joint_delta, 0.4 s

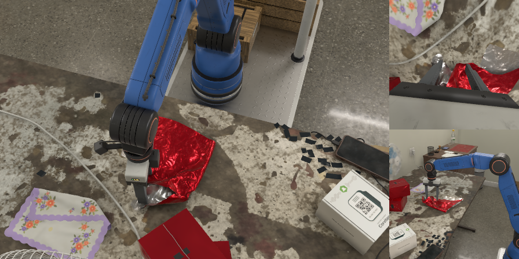R joints -1 22 84 0 75 78, 1008 -63 753, 0 0 -100, -97 -23 0, 73. Camera 1545 245 1914, -53 -17 -83, -30 95 0

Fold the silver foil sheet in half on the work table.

R499509491500500501492
